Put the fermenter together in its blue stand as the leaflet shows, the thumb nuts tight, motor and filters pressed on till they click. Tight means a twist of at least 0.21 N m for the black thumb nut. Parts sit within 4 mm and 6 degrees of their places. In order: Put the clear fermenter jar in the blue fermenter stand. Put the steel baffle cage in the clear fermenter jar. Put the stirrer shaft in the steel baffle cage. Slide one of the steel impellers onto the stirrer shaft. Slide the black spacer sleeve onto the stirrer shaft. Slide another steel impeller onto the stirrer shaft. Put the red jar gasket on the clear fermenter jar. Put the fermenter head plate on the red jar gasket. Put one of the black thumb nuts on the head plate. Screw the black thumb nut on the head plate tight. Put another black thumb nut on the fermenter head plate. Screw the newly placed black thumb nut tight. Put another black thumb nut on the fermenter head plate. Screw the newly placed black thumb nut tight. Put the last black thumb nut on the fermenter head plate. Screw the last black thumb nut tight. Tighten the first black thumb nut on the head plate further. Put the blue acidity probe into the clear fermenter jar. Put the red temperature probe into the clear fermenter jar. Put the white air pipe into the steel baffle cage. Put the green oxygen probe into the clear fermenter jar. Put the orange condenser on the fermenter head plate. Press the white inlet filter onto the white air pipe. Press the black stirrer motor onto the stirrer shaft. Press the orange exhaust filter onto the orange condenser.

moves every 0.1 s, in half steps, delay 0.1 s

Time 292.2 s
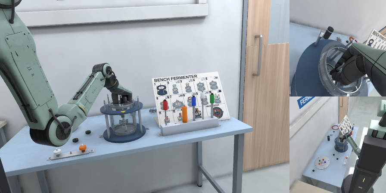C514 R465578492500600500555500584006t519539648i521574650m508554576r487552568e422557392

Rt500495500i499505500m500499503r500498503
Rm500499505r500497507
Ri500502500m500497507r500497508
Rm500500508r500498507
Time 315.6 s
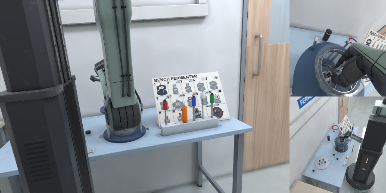C514 R466574492495600503556500583017t519531649i520582650m508552590r487548580e482545386

R499430502
R499422502
R500422500
R500432500
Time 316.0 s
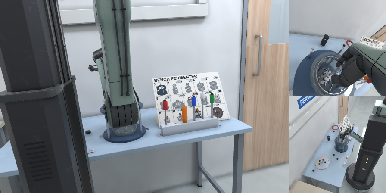C514 R466559492495600503556500583016t519531649i520581650m508552590r487548580e480545392

R500448500
R500466500
hold
hold
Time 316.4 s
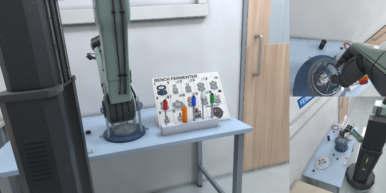C514 R466548492495600503556500583016t519531649i520581650m508552590r487548580e477544399

R500500500
hold
Rt500499500i500502500
Rt500490502i499513502
Rt500474502i499526502
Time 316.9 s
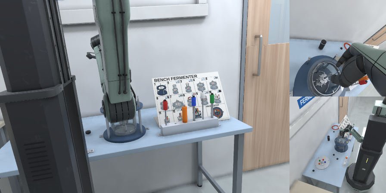C514 R466547492495600503556500583017t519531649i520582650m508552590r487548580e477544399

Rt500465500i499536499
Rt501469498i501528497
Rt501479496i501518496
hold
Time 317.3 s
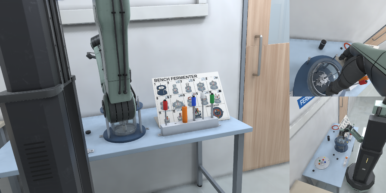C514 R466547492495600503556500583074t520493649i520620650m508552590r487548580e477544399

hold
Rt499499500
hold
hold
